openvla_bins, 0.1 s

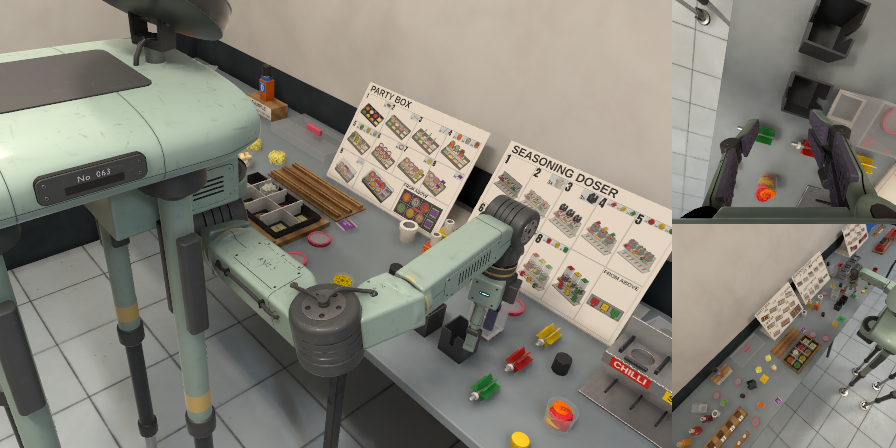R 261 198 1043, -8 83 56, 51 -45 73, 63. Base. Camera 819, 7 -83 -55

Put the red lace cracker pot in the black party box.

142 136 118 127 133 131 133 128 128 128
